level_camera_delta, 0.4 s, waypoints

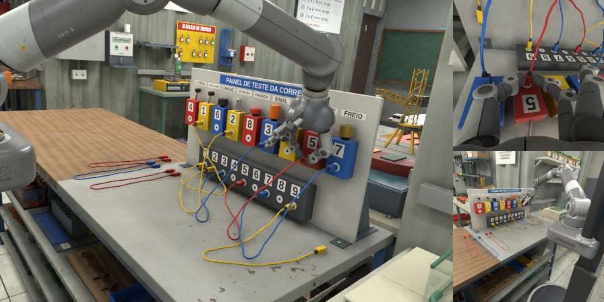R 231 248 922, 10 91 40, -74 -20 65, 13, tips 0 -18 174, 30 100 174, 0 18 177, -30 95 176. Base. Camera 467, 2 27 96, 100 -9 0

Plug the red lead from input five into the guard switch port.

R497486494500500500501t500500499i500500500m500500500r500500500 B500500500
